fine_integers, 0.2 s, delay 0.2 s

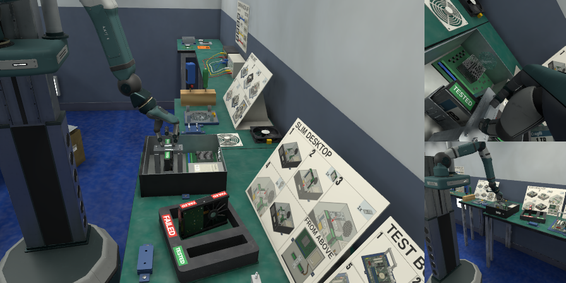R 231 536 121, 17 -1 -99, 11 99 1, 12, tips 15 27 124, 15 65 126, 6 45 63. Base. Camera 1235 461 661, -86 20 -47, 21 98 2
23095,53640,12115,1585,29713,17,1247,1497,2731,12418,1495,6474,12554,641,4482,6252,0,0,0

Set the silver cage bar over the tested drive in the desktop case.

22922,53620,12927,1584,29749,60,1764,1468,2262,12423,1506,6942,12550,640,4490,6252,-7,0,-2
